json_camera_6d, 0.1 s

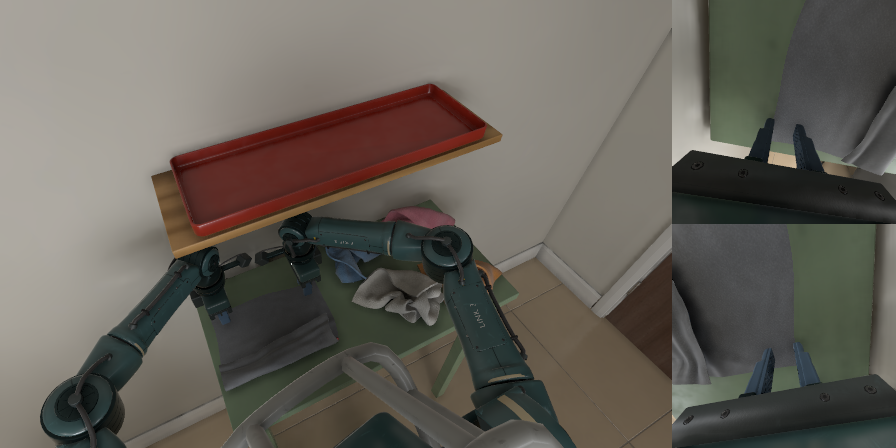R -77 148 957, 2 67 74, -45 -66 61, 28. L -262 205 910, 1 67 75, 44 67 -60, 28. Base. Camera 836, -1 -67 -75
{"right": {"position": [-0.077, 0.148, 0.957], "rotation": [-0.894, 0.340, -0.292, -0.448, -0.655, 0.608], "gripper": 0.028}, "left": {"position": [-0.262, 0.205, 0.910], "rotation": [0.896, -0.335, 0.291, 0.444, 0.666, -0.599], "gripper": 0.028}, "base": [0.000, 0.000, 0.000]}

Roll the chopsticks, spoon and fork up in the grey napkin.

{"right": {"position": [-0.079, 0.152, 0.966], "rotation": [-0.894, 0.344, -0.286, -0.448, -0.662, 0.601], "gripper": 0.028}, "left": {"position": [-0.263, 0.210, 0.919], "rotation": [0.896, -0.335, 0.291, 0.443, 0.667, -0.599], "gripper": 0.028}, "base": [0.000, 0.000, 0.000]}
